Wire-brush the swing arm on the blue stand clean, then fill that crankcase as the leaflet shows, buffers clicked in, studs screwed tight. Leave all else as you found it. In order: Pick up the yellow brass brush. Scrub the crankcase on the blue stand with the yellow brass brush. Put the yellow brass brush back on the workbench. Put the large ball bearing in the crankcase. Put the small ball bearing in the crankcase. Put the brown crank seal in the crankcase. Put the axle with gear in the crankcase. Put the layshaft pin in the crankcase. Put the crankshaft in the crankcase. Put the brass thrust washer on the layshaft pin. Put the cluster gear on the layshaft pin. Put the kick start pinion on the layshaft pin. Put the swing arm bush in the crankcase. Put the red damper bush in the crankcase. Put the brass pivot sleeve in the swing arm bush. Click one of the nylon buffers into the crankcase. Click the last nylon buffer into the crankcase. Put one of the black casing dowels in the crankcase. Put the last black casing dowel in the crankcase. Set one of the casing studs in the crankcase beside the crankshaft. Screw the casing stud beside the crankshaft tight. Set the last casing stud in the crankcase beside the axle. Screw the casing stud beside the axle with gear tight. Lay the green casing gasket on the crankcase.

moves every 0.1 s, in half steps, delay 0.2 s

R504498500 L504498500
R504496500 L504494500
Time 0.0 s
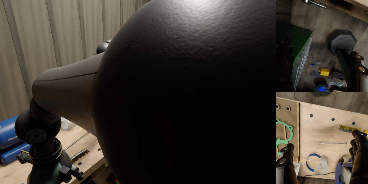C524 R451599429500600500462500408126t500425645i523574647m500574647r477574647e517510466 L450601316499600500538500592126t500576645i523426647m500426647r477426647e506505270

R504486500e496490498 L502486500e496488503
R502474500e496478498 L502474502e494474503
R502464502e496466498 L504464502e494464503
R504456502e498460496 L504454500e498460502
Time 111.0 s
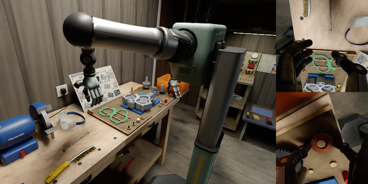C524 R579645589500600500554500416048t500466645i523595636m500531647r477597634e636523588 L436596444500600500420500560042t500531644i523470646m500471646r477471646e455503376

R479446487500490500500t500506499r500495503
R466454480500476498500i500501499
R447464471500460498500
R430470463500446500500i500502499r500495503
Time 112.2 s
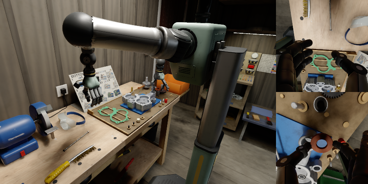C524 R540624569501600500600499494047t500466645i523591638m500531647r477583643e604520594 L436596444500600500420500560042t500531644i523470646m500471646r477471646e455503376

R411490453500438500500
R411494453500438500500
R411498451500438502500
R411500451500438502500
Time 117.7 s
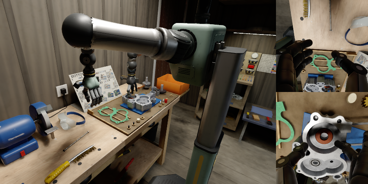C524 R485626538499600495529505596059t500459645i523594636m500536647r477589640e545519571 L436596443500600500420500560042t500531644i523470646m500471646r477471646e455503376

Ri500504497r500506494
R504498500r500505496
R506498501
hold
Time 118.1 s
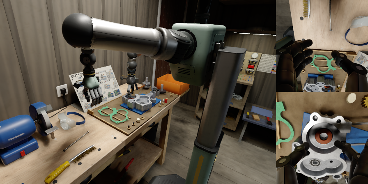C524 R485626538499600495529505596056t500462645i523601631m500536647r477600631e545519572 L436596443500600500420500560042t500531644i523470646m500471646r477471646e455503376

hold
hold
R507484505t500503500m500497500
R513472510500502500500t500505500m500495500
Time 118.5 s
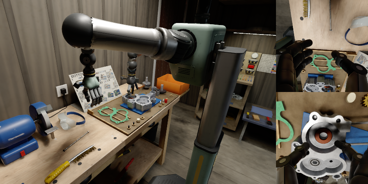C524 R485626538499600495529505596056t500462645i523602630m500536647r477602629e545519572 L436596443500600500420500560042t500531644i523470646m500471646r477471646e455503376

R528474519500512500500t500505500m500495500
R543486531500524500500t500505500m500495500
R560494550500534500500t500508498i500499501m500488497r500499501
R575496561500540498500t500502500i500500499m500499500r500500499
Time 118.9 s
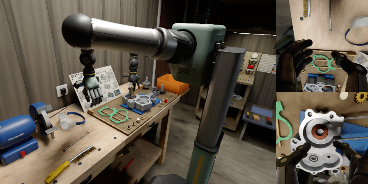C524 R489621541499600495535505594048t500466645i523602629m500532647r477602629e548516575 L436596443500600501420500560042t500531644i523470646m500471646r477471646e455503376

R581498566500542498500t500507498i500499500m500491498r500499500
R581498566500542498500t500499500i500501499m500504501r500501499
R579498564500540498500r500504496
R581498566502542498500r500504496
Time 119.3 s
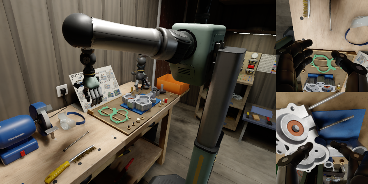C524 R506621557498600496564504577035t500472644i523601630m500524646r477599632e569517587 L436596444500600500420500560042t500531644i523470646m500471646r477471646e455504376

R581498566502542498500r500504497
R579498564500542498500e582496520
R579498564500542498500e581494514
R581498566500542498500r500501499
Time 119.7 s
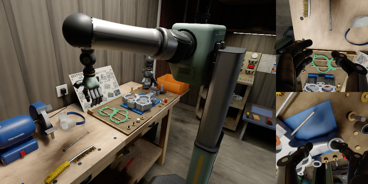C524 R521621570498600498583503556042t500470644i523603629m500529646r477601631e584517592 L436596443500600500420500560042t500531644i523470646m500471646r477471646e455504376

R581498566500542498500
R581500566502542498500
R579498566502542498500
R577498564500540498500
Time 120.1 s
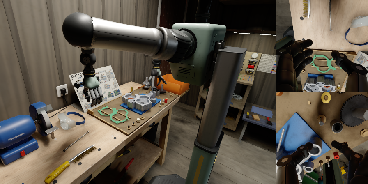C524 R539621585499600498596502527042t500470644i523603629m500529646r477603629e603516594 L436596444500600500420500560042t500531644i523470646m500471646r477471646e455503376

R568498557500536498500
R559498547502532498500
R540498533502522498500
R528498521500514498500
